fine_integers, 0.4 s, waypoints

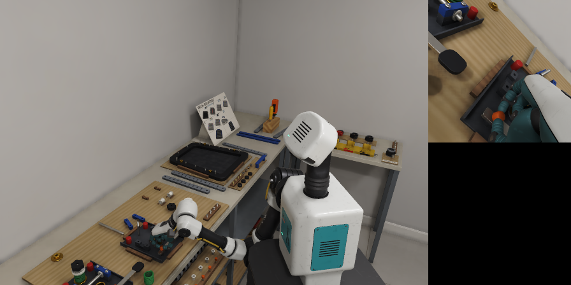R 469 -286 842, 0 0 -100, 91 -42 0, 3, tips 18 34 107, 18 59 109, 7 45 63, -10 42 56, -22 42 51. Base. Camera 397 739 1773, -11 -90 -42, -99 11 2
46905,-28559,84191,-26438,-16969,55,288,1805,3370,10657,1830,5863,10865,660,4453,6296,-1039,4235,5610,-2203,4215,5081,0,0,0

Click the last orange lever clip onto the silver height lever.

46923,-28521,83516,-26444,-16962,49,0,2104,5763,8956,2445,3313,8883,661,4456,6287,-1014,4222,5636,-2147,4166,5111,8,7,4
